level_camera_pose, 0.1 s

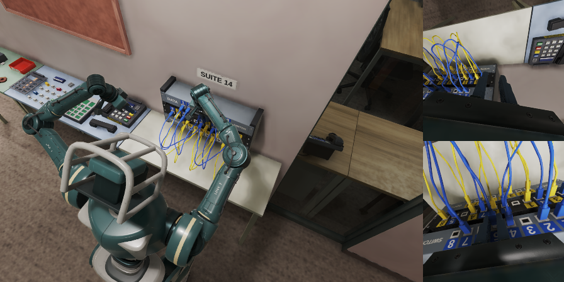R 7 871 761, 12 97 22, -89 1 45, 14. L -334 820 762, 33 90 28, -65 1 76, 26. Base. Camera 1929, 3 81 59, 100 -4 0
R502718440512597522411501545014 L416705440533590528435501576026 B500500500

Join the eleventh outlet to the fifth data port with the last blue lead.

R502718442512597522411501545000 L417705440
